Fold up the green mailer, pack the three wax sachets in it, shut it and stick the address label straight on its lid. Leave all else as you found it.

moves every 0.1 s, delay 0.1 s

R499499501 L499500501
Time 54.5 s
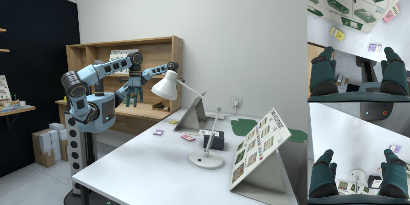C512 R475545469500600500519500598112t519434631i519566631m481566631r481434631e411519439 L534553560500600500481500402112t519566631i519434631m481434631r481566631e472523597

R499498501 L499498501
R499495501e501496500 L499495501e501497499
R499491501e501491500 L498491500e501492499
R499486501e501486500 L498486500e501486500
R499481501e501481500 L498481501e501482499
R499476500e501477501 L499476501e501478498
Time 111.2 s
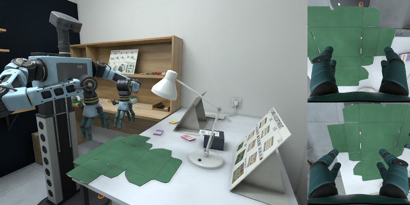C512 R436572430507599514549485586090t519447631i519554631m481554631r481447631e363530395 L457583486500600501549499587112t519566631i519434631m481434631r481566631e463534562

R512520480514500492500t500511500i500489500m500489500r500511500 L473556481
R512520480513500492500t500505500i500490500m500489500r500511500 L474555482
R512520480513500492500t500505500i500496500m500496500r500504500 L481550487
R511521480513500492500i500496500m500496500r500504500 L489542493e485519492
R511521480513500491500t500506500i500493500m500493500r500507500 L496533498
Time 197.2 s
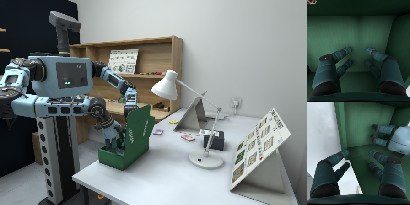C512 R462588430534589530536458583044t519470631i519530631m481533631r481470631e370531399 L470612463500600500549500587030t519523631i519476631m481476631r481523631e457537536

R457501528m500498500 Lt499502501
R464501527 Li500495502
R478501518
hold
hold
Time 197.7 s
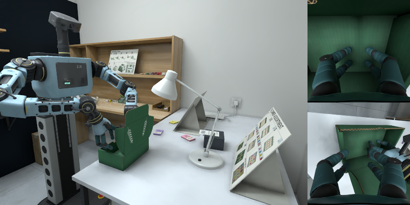C512 R448588439534589529536458583044t519470631i519530631m481531631r481470631e359532395 L470612463500600500549500587030t519523631i519477631m481476631r481523631e457537536

R500501500 Lm500496501
Li500495501r500502501
hold
Lt500503500i500494501m500495501r500503501
R502501502497500503500 L498499503t500506500i500491501m500493501r500506501
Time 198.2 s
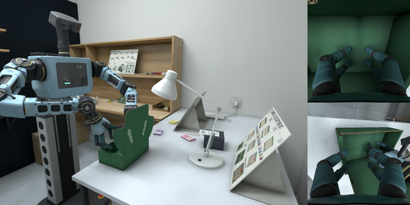C512 R447588440534589530536458583044t519470631i519530631m481531631r481470631e359532395 L470612463500600500549500587030t519523631i519477631m481476631r481523631e457537536

R503501504493501508500 L495478505500499500500t500505500i500492501m500494501r500505501
R504501506490501512500 L494462507500498500500t500510500i500486501m500488501r500512501
R503499508488502514500 L495454509t500504500i500495500m500495500r500506500
R502499509486502514500 L495458510t500501500i500500499m500500499r500502499
R503500509486502515500 L497462510i500504499
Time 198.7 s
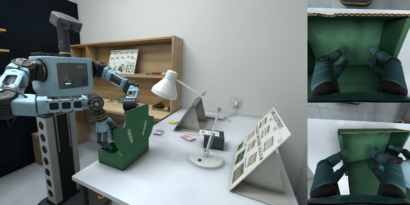C512 R449589441521596520542473586044t519470631i519530631m481530631r481470631e366531397 L469601465501600500548500588049t519532631i519466632m481467632r481532632e460535540

R504501508486501515500 L502470515e509486514
R505501508486501515500 L510479524
R507507513489501512500 L514487531m500501500
R510516521 L517491536
R510528521 L519493537496500503500
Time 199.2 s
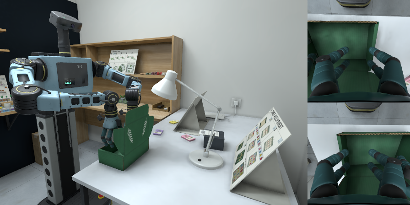C512 R451591445501600502547498588044t519470631i519530631m481530631r481470631e382529406 L472591473500600500547500588044t519530631i519470631m481469631r481530631e464530548

R507537515 L521496537490500506500
R503544508 L522498537484500509500
R501547503e504515514 L522500536481500510500
R499543501 L522500536479500511500
R499535500 L522500536479500511500
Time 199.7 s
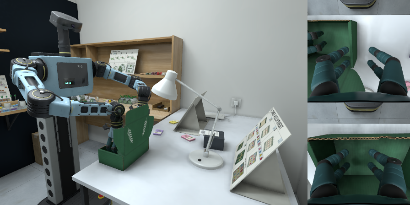C512 R454607450499600500547500588044t519470631i519530631m481530631r481470631e388535414 L481589488490598482546521586044t519530631i519470631m481470631r481530631e464529569

R499523500 L525500534479500510500
R498513500 L528500531479500510500
R498513499500500500500 L533501519482500509500
L537501505486500507500
L537500490491499504500
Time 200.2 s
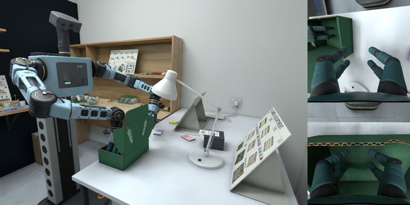C512 R454612450500600500547500588044t519469631i519530631m481529631r481469631e388537416 L493589500475586455541551575044t519530631i519470631m481470631r481530631e460530584

Rr500502501 L534500480495499502500e512502464
Rt500503500i500496500m500496500r500505500 L522500475
Rt500506500i500491499m500491499r500509499 L508499473
L495499474
L489499475
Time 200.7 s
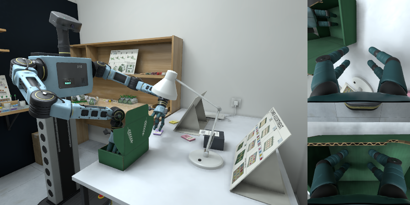C512 R454612450500600500547500588044t519469631i519529631m481529631r481470631e388537416 L503589492472582449539558572044t519530631i519470631m481470631r481530631e463532571

Rt500506499 L485500482
Ri500499500m500495500r500501500 L480500494
Rt500504500i500503500m500497500r500499500 L477500503
Ri500504501r500497501 L477499506
Rt500503501i500505501m500498501r500496501 L479499504
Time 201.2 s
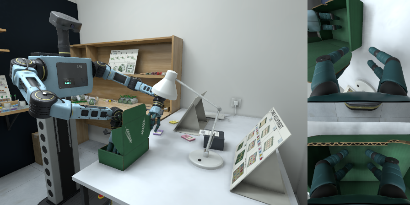C512 R454612450500600500547500588037t519469630i519522630m481528630r481477630e388537416 L496589487473582450539557572044t519530631i519470631m481470631r481530631e462533573

Rt500502501i500505501m500499501r500495501 L480499501
L480499497
Ri500505501m500500501 L480499494500501500500m500497500
Rr500496501 L481500491499501499500m500495501
Ri500505501r500496501 L481501489499502498500m500492501
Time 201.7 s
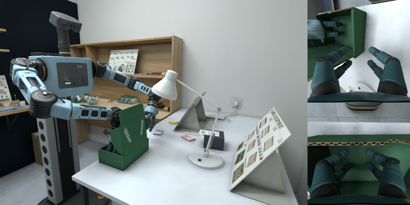C512 R454612450500600500547500588039t519469630i519524630m481528630r481475630e388537416 L488588488475582449539557573044t519530631i519470631m481476630r481530631e460533579

L482501486500502496500m500489502
Rt500502501 L485500483502502494500m500487502
Rm500501501r500496501 L490499481503501492500m500488502e505497491
L493499480504500491500m500489502
L496499479504500491500m500489501
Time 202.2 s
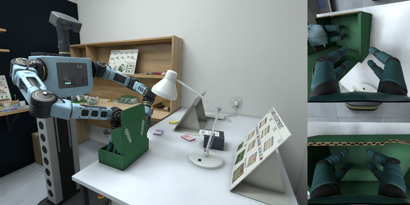C512 R454612450500600500547500588040t519469630i519525630m481529630r481475630e389537416 L482588483481585450544552573044t519530631i519470631m481472631r481530631e460533579

L499499478504500491500
L502500478504500492500
L506499479504499492500
Rr500496501 L508500481m500496500
L511500483
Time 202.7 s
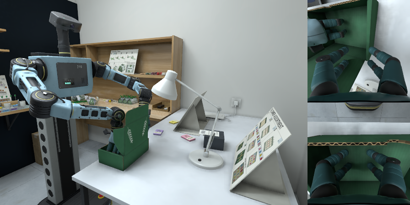C512 R454612450500600500547501588040t519469631i519525630m481529630r481475630e389537417 L482588475491589455549544576044t519530631i519470631m481466631r481530631e462532572

L510501487m500499501
Lm500500501
L503501496500500499500m500501500
Lm500502500
L490500505m500502500
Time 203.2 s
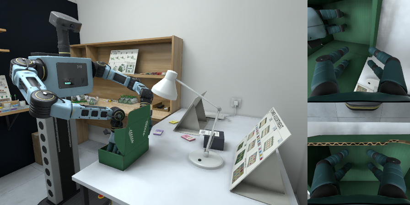C512 R454612450500600500547501588040t519470631i519525630m481529630r481475630e389537417 L485588471494589455550542576044t519530631i519470631m481466632r481530631e463533567

L473500516m500503500
L463498531m500503500
L464495543m500503499
L474494540
L486496525
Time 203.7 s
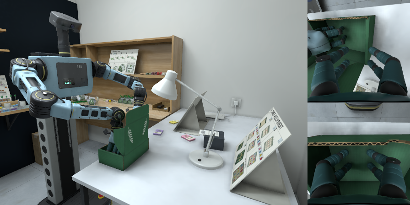C512 R454612450500600500547501588040t519470631i519525630m481529630r481475630e389537417 L474587482495589455550541576044t519530631i519470631m481470631r481530631e461532578

hold
hold
Lm500499500
hold
hold
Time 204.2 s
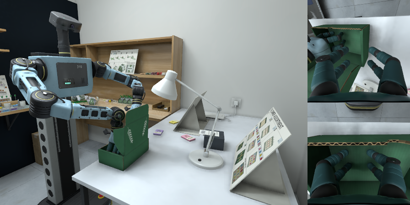C512 R454612450500600500547501588040t519470631i519525630m481529630r481475630e389537417 L472586486494589455550541576044t519530631i519470631m481470631r481530631e459530585

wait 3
R497494498t500503500i500499500m500495500r500499500
R497476497t500511498i500487497m500484497r500511497
R496459494t500519495i500474492m500470491r500525492 L500500499
R493449491t500524491i500466484m500464484r500534485
R489453485t500499502i500503503m500503503r500497503
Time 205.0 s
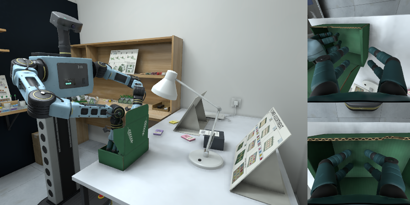C512 R454606449500600500547500588019t519480629i519515628m481516628r481483628e387535414 L473587486494589456550541576044t519530631i519470631m481470631r481530631e459530585

R487462479t500495505i500509507m500508507r500493506
R488477479t500495505i500509508m500507506
R491488482t500501502m500501503r500499503 L499500499
R492496486t500504500i500498501m500497501r500503501
R493499488t500505500i500496500m500496500r500504500
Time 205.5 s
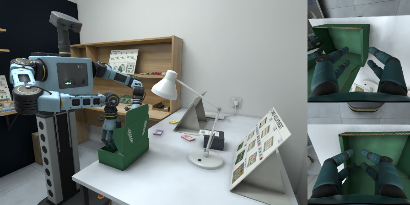C512 R449592442500600500547500588012t519484631i519512631m481513631r481486631e382530406 L473586486494589456550541576044t519530631i519470631m481470631r481530631e459530585

R495500491t500505500i500496500m500495500r500505500
Rt500505500i500496500m500495500r500505500
Rt500505500i500496500m500495500r500505500
Rt500505500i500496500r500505500
Rt500505500
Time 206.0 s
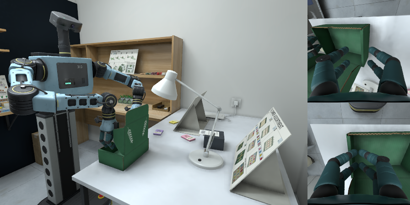C512 R448592439500600500547500588000t519491631i519507631m481507631r481492631e380529404 L473586486494589456550541576044t519530631i519470631m481470631r481530631e459530585

R497499497t500508496i500488494m500486493r500514493
R494499494t500511494i500482491m500481490r500518490
R493500492t500504498i500492497m500491497r500508497 L499499500
R493501491t500503499i500494498m500493498r500506498
R495504493t500502499i500495498m500494498r500505498
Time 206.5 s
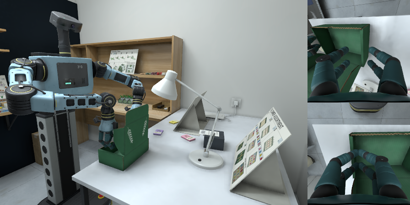C512 R447592437500600500547500588000t519494630i519505631m481506631r481494631e378529403 L473586486494589456550541576044t519530631i519470631m481470631r481530631e459530585

R497506496m500494497
R498509499
R499510500i500495498
R499510500m500495497
R499510500r500505498
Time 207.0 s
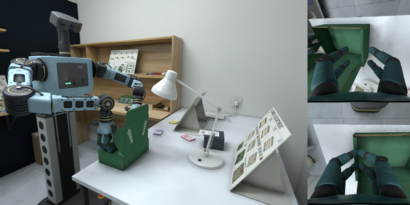C512 R446594435500600500547500588000t519493631i519506631m481506632r481494631e377530402 L473586486494589456550541576044t519530631i519470631m481470631r481530631e459530585

R499512500t500506497i500490495m500488494r500510495
R499514500t500515493i500477486m500475486r500522487
R499515501t500522487i500467475m500465475r500532477
Ri500467475
R500514502
